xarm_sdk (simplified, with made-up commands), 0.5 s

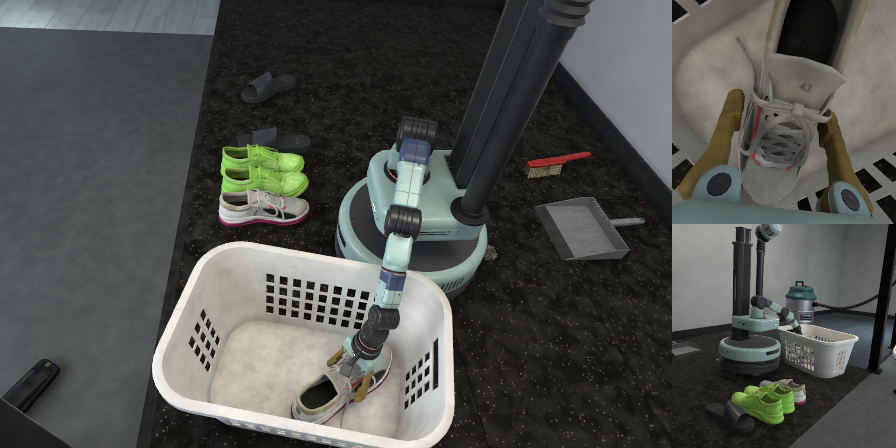R 224 391 68, 28 20 -94, 54 -84 -2, 92. Camera 375 775 1078, -13 -65 -75, -99 10 9
arm.set_servo_cartesian([224.4, 390.9, 67.5, -178.9, -20.1, 32.1])
arm.set_gripper_position(780)

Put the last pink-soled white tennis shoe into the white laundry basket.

arm.set_servo_cartesian([235.8, 384.5, 123.7, -178.9, -20.1, 31.8])
